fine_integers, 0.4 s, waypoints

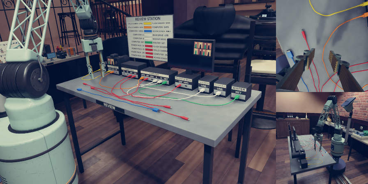R 592 304 73, 2 -2 -100, 91 -40 2, 56. Base. Camera -251 -874 466, 67 65 -36, 67 -74 -8
59181,30401,7307,26125,17011,104,5578,0,0,0

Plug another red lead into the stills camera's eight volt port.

53942,38634,7198,22110,22297,-29,5577,-5,-5,-1
